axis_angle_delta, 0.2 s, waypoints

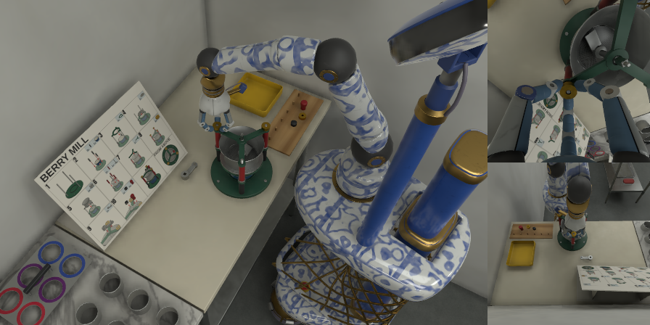R 468 187 192, 0 -2 -100, -63 77 -1, 21, tips 0 -19 147, 16 10 146, -16 9 147. Base. Camera -158 788 1222, 38 -44 -82, -75 -66 1

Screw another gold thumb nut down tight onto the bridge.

position: -0.2 -0.1 0.1; rotation: 0.00 0.03 -1.00 27.5; gripper: 0.7; thumb: 0.0 1.3 -0.6; index: -1.2 -0.7 -0.6; middle: 1.4 -1.0 -0.8
base: 0.0 0.0 0.0
